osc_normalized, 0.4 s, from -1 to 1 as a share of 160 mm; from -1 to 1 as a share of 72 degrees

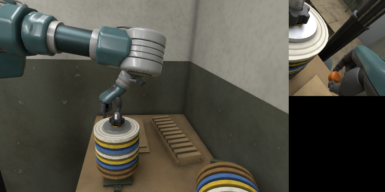R 361 -78 172, -3 0 -100, -100 1 3, 12, tips 15 26 124, 16 61 125, 7 45 64, -10 42 56, -22 41 52. Base. Camera 135 -718 527, 48 80 -36, 86 -50 4

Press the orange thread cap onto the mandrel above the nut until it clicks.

[0.030, -0.243, 0.579, -0.021, -0.022, -0.311, 1.00, 0.000, 0.000, 0.000, 0.000, 0.000, 0.000, 0.000, 0.000, 0.000, -0.006, 0.005, -0.003, -0.002, 0.000, -0.006, 0.000, 0.000, 0.000]
